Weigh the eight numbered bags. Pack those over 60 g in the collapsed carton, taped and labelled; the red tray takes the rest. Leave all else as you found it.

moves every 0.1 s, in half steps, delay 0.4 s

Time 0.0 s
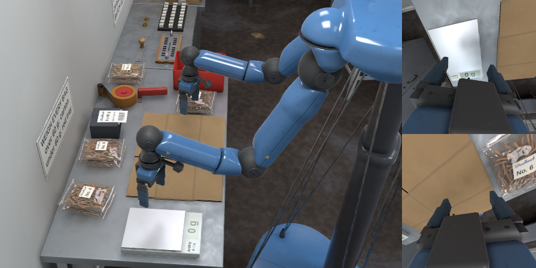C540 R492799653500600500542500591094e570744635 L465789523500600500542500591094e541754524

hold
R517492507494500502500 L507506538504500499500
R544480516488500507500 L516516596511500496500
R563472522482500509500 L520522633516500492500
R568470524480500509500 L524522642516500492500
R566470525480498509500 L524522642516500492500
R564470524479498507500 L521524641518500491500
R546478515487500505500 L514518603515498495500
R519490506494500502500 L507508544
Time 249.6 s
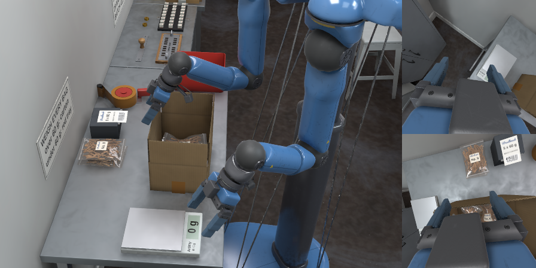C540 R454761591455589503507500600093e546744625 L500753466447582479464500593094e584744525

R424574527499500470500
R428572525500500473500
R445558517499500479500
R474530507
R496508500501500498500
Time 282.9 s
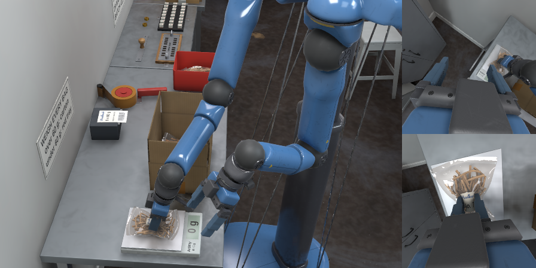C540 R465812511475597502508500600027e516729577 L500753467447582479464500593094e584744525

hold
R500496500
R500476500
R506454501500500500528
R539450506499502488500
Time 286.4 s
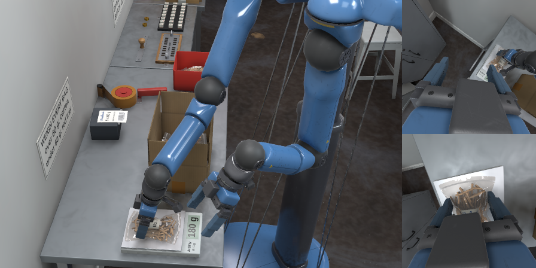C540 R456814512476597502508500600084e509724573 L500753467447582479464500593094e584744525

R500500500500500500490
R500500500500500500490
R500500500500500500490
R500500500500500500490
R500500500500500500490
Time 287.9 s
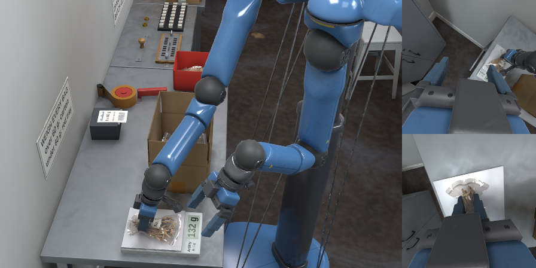C540 R456814512476597502508500600023e509724573 L500753467447582479464500593094e584744525

hold
hold
hold
hold
R498494499
R498464499
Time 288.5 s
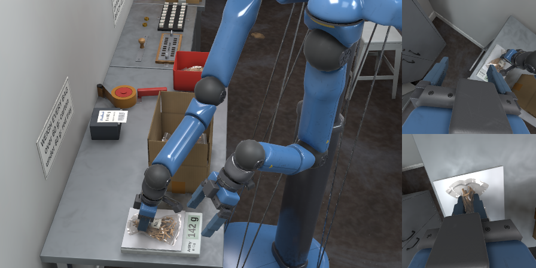C540 R456814512476597502508500600023e509724573 L500753467447582479464500593094e584744525

R498432499
R502416501
R502420501
R502450501
R500482500
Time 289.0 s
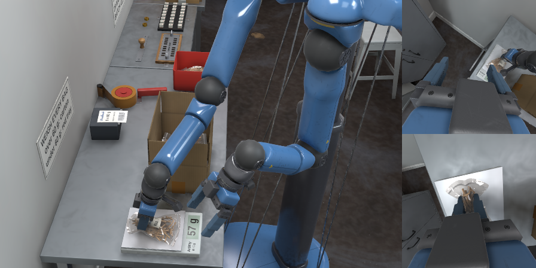C540 R456811512476597502508500600023e510726574 L500753467447582479464500593094e584744525

hold
hold
hold
hold
hold
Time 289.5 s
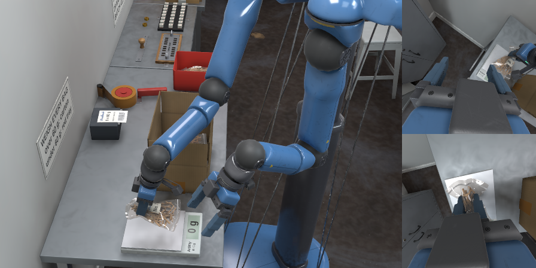C540 R456796513476597502508500600023e513729578 L500753467447582479464500593094e583744525

hold
hold
hold
hold
hold
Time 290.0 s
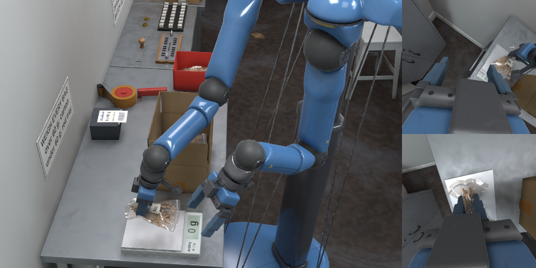C540 R456796512476597502508500600023e513729578 L500753467447582479464500593094e583744525

hold
hold
R474460530496500504500
R448422561492500507500
R441412578491500509500
R445416584491500509500
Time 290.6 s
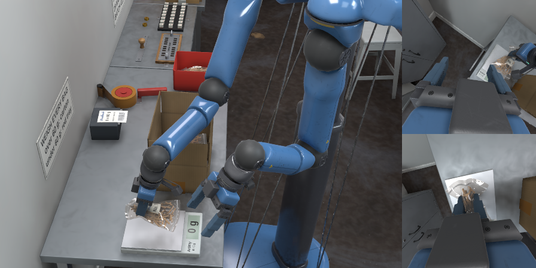C540 R456796512476597502508500600023e513729578 L500753467447582479464500593094e584744525

R450418592493500510500
R457422597494500513500
R465428603495500511500
R470434610497500510500
R477442616497500510500
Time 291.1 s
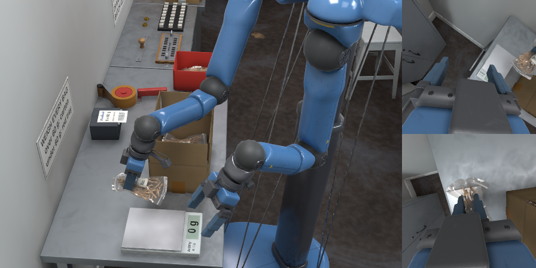C540 R445778527470595495508507599023e513735590 L500753467447582479464500593094e583744525

R485448622499500511500
R493454623501500512500
R500460627504500511500
R506468628505502509500
R511474628507502508500
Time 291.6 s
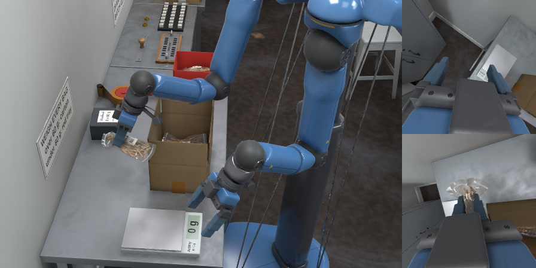C540 R435759556461591490507513599023e517740604 L500753467447582479464500593094e584744525

R517482629510502507500
R521486629511502505500
R527492631513502504500
R531496631513502504500
R535502629515502501500
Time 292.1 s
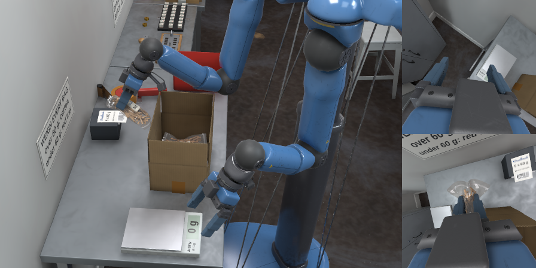C540 R436749590452588492506512599022e526743616 L500753467447582479464500593094e583744525

R537506628516504499500
R541510629517504497500
R544512629519504494500
R547516626518504491500
R550520625516504490500
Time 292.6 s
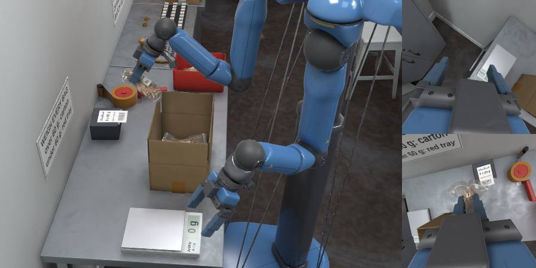C540 R443747626449586502506501600022e537744621 L500753467447582479464500593094e583744525

R551524623515504487500
R553526622514506485500
R557530620511506483500
R557532620509504482500
R560534619507504481500
